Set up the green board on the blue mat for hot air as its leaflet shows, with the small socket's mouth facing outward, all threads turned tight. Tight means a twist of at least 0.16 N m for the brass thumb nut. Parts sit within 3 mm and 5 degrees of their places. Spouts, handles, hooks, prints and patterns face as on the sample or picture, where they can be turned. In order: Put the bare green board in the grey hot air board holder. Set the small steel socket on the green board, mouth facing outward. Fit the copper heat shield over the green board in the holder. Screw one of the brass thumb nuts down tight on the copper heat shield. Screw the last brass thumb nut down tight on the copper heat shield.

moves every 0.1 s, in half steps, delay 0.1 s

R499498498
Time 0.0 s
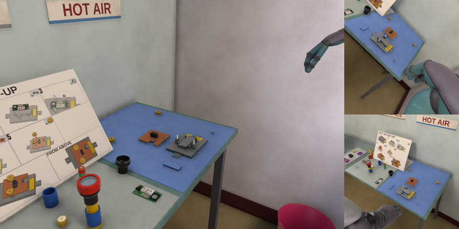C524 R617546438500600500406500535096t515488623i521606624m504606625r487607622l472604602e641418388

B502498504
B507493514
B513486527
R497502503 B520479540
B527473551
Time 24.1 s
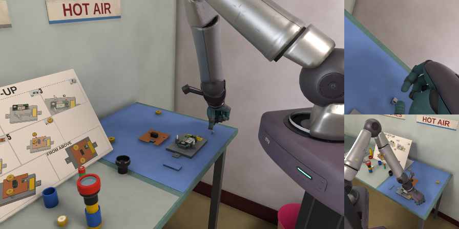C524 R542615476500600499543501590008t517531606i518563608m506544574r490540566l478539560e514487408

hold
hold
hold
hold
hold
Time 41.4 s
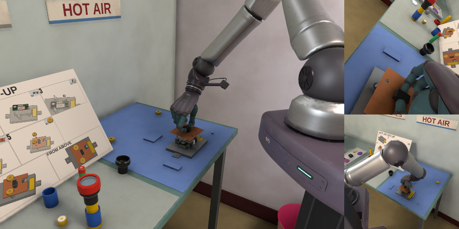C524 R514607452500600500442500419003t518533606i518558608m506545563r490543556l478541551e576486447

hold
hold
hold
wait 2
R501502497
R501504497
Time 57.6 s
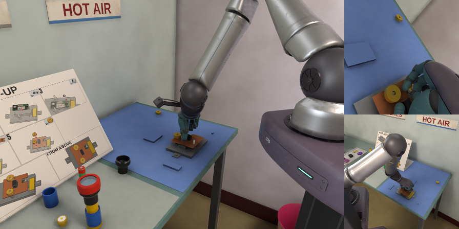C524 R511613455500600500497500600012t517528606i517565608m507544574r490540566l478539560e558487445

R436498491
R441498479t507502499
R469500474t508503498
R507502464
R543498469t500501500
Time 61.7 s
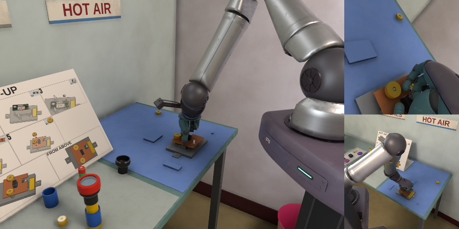C524 R512614453500600500497500600012t518527606i517566608m507544574r490540566l478539560e557487445

R441500513i500501500e468514498
R436498491e458514495
R438498478t507502500e458514495
R469500474t508503499
R507502464t502502499
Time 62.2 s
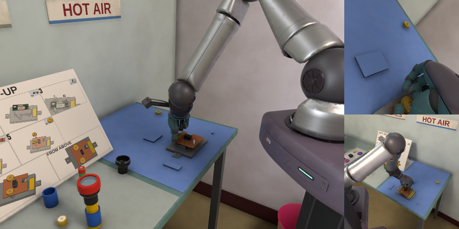C524 R502614453500600500497500600013t518527607i517566608m507544574r490540566l478539560e553489444

R543498469t499500500
R562498484
R565498506
R561502518i500495498e542490507
R526500529i500494498e530498507
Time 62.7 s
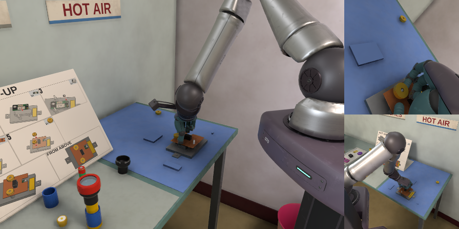C524 R510614450500600500497500600014t517528606i517569608m507544574r490540566l478539560e554487444

R491498538e510504505
R459498528i500500501e485508500
R439500513e468514500
R436500491i500501500e461516496
R440498477t507502499e458514493
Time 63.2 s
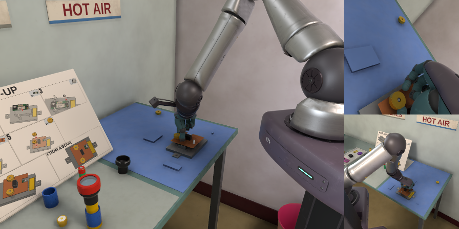C524 R509614455500600500497500600014t511526607i517566608m507544574r490540566l478539560e556488445

R469500474t508504498e471508495
R507502464
R543498469t500501500
R562498484t499499500
R565498506
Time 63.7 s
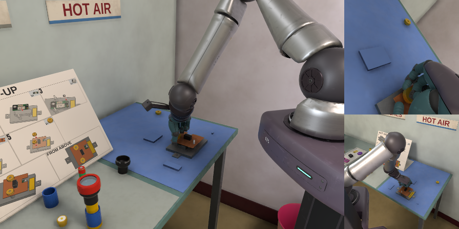C524 R504614450500600500497500600012t519528606i517567608m507544574r490540566l478539560e551489444

R559502519i500495499
R526500529i500494498e530496507
R491498537i500497499e513504506
R459500528i500499500
R439500513i500501501
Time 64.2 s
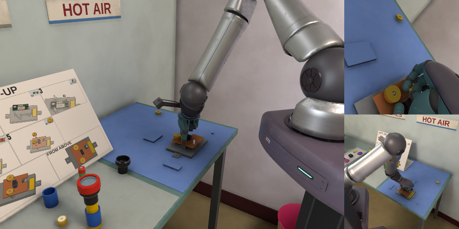C524 R511614455500600500497500600012t518527606i518565607m507544574r490540566l478539560e557487445

R436498491
R441498479
R469500474t507504499
R507502464
R543498471t500501500e515494501
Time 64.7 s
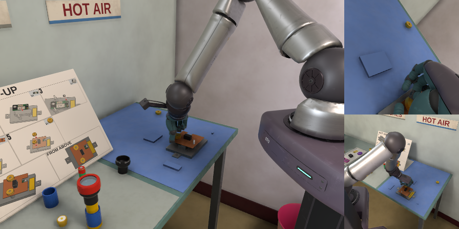C524 R502614452500600500497500600012t518528606i517567608m507544574r490540566l478539560e550489443

R564498484e533490506
R565498506t499499500
R561502520t499499500i499495498
R530500528i500493498
R491500537i500498499
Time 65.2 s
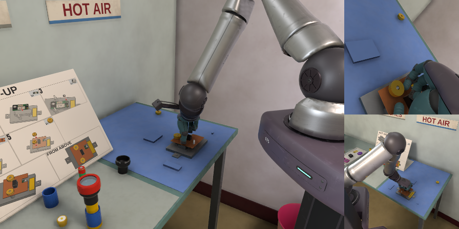C524 R512614452500600500497500600013t517527606i517567608m507544574r490540566l478539560e555487444

R459500528
R441500513i500501500e470514499
R445498493e468514498
R451498480t508501500e470512497
R460498479t511502499
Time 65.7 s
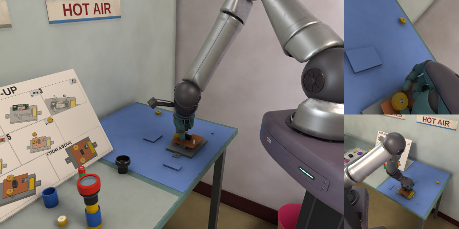C524 R507614454500600500497500600013t506527607i517566607m507544574r490540566l478539560e554488444

Rt513502499
Rt507502498
Rt501500500
hold
Rt498499501
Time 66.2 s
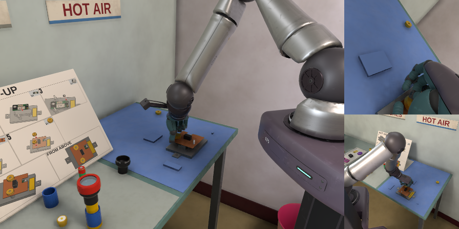C524 R502614452500600500497500600012t519528606i517566607m507544574r490540566l478539560e551489444

hold
Rt499498500i500502500
R504500499
R506500500500496500500
R513500500500482500500
R519498500500462500500
R521498500500440500500e552482504
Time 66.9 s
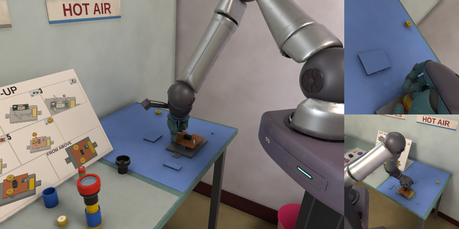C524 R503614452500600500496500600015t517526606i517568607m507544574r490540566l478539560e551489444

R523498499500424500500e568482508
R518498498500414500500e577486511
R514498498500412500500e580490512
R508498498500424500500
R506500498500444500500
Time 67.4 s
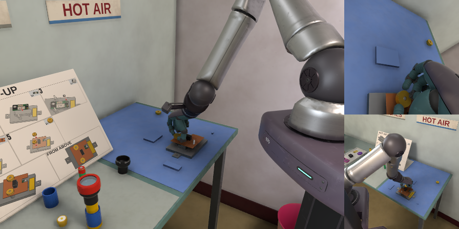C524 R506614453500600500453500588015t518526606i517568607m507544574r490540566l478539560e564485445

R504500499500466500500t499500500
hold
hold
hold
hold
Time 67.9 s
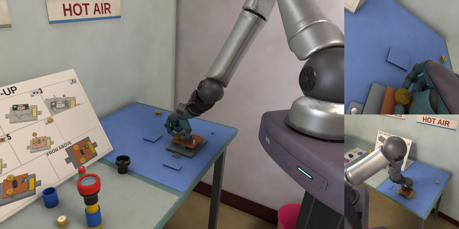C524 R507614453500600500427500569015t517526606i517568607m507544574r490540566l478539560e570485446

hold
hold
R499498498
R497498497
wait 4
Rt501505500i500495500
hold
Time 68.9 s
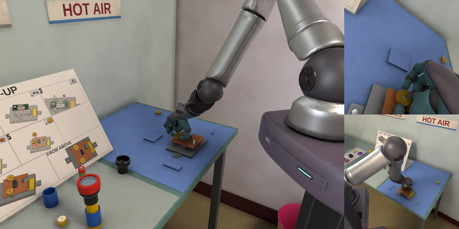C524 R507614452500600500427500569015t517526606i517568607m507544574r490540566l478539560e570485446

Rt500501500i500495500
Rt500498500i500499500
Rt501503498i501496498m500500499r500500499l501501499
Rt501509496i501493496m500500497r500500497l501500497
Rt501512495i502490495l501500497
Rm500500497r500500497l501500497
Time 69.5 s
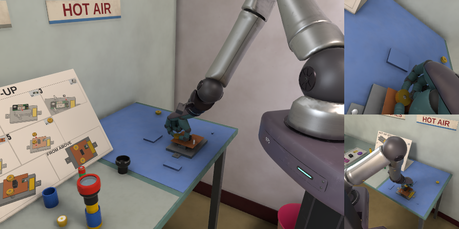C524 R507614452500600500427500569010t517528606i518563607m507544573r490540565l479539558e570485446

Rt502511496i502489496m500500497r500500497l501500497
Rm500500497r500500497
R500498500500508500500m500500497r500500497l500500498
R502500499500520500500m500500497r500500497l500500498
R502500499500536500500
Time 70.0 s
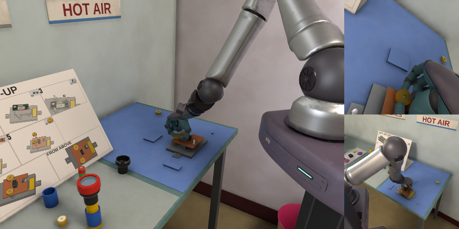C524 R507614452500600500428500569009t517529606i518563608m507544568r491540560l479539554e570485446

R501500497500548500500m500500497r499501498l500501498e460502494
R502500499500558500500
R502500499500564500500
R504500501500568500500m500501498r500501499l500501499e449508491
R506500500499568498500
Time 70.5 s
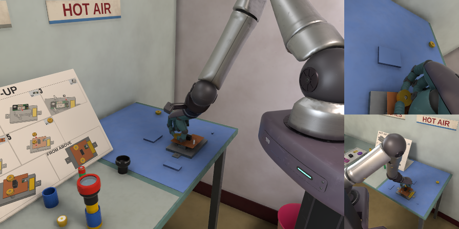C524 R506614452499600500453500588008t518530606i518562607m507544564r490540557l479540552e562485445

R506500500499570498500
R508500499499570498500r500502499l500501500e460516498
R510500499500562500500
R513500500500548500500
R514498498499536498500
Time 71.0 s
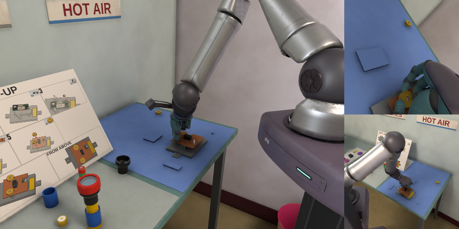C524 R505614452500600500493500600005t518532605i519560607m507545563r490542556l478541551e552488443

R516498497499528498500
R516498497499524498500
R516498497500524500500t500508497i501491496
R504498499500500500500t500510496i501489495
hold
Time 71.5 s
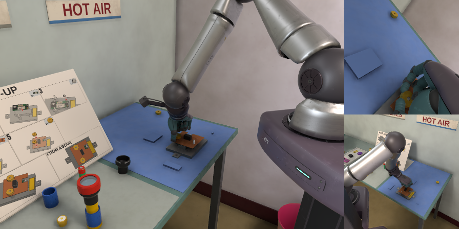C524 R505614452500600500517500598003t519534605i519559607m507545563r490543556l478542551e549489443

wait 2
R508498498
Rt501511495i502489495
Rt501508496i502492496m500500501r500500501l500500501
R510498499501498502500t500500501i500501499m500499505r500497503l501498503
R514498498501484502500t499493500i498509500m500500508r500498505l501497505
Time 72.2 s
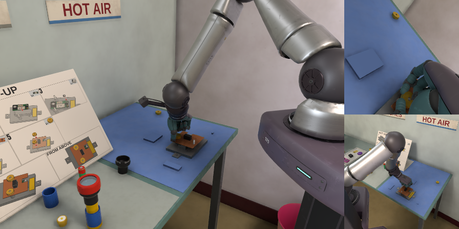C524 R504614452500600499514500599001t518535605i519557607m507545563r490543556l478542551e549489443

R516498499501462502500t499492501i498510501m499501507r500498508l501498507
R519498500500436500500t499491501i498510500m499500506e545480504
R515498500500412500500t499494501i499505500m500499504r500500504e566478508
R510498499500398500500i500501500m500500501l500500501e580482512
R510498497501390502500t500501500m500499501
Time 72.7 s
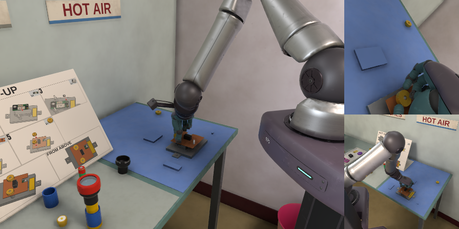C524 R507614453500600500491500600017t517525607i517569607m506544573r490540565l479539559e555486443

R507498496501402502500i500498500
R507500496500422500500i500499500
R505500496500450500500
hold
hold
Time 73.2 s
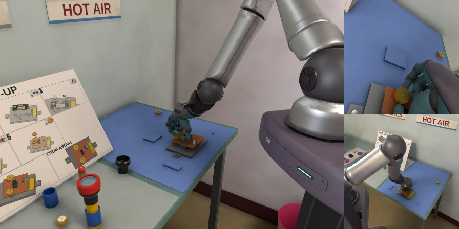C524 R508614452500600500432500574016t517525607i517569608m506543574r490540566l479539559e569484445

hold
hold
R496498499
R492500501
hold
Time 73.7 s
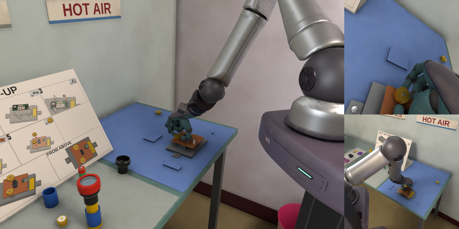C524 R508614452500600500427500569016t517525607i517569608m506543574r490540566l479539559e570484446

R496500499
hold
hold
Rt500504500i500495500
hold
Ri500495500
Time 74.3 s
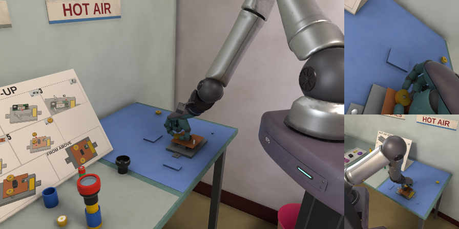C524 R507614453500600500427500569013t517527607i517566608m506543574r490540566l479539559e569485446

Rt500498499i501495500
Rt500499499i500499499
Rt501504498i501496498m500500499r500500499l500500499
Rt501509497i501492496m500500497r500500497l501500497
Rt501511496i502490495
Ri502490495m500500497r500500497l501501497
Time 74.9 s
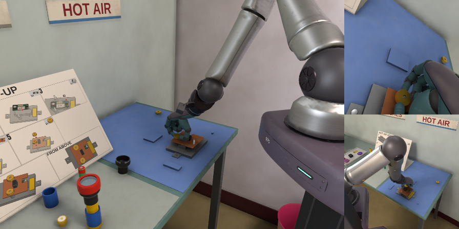C524 R507614453500600500427500569009t517528606i518562607m506543572r490540564l479539557e569485446

Rt501511496i502488495m500500497r500500497
R499498498500502500500t501511496m500500497l500500498
R499498498500514500500m500500497r500500497l500500498
R501498497500528500500m500500497l500500498e480500498
R502498499500542500500m500500497r500501497l500501498
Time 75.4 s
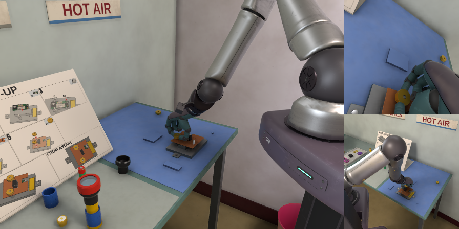C524 R507614453500600500429500570008t517529607i518562608m506543568r491540560l479540554e569484445

R502500499500552500500
R502500499500562500500m500501498r499501498l500501498
R502500499500564500500e446506490
R500500500500490500500e509500501
R502500499t506511494i502488494m500501499r500502499l500501499
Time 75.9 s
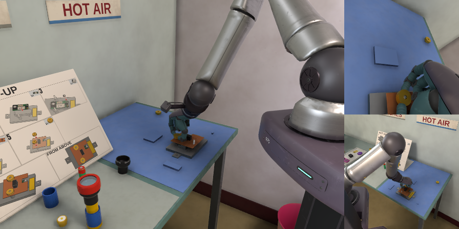C524 R506614452499600499459500591009t514529607i518562608m506544564r490541556l478541551e561485444

hold
hold
hold
R504498501t499507497i501493497
R507498502t499502499i500497499
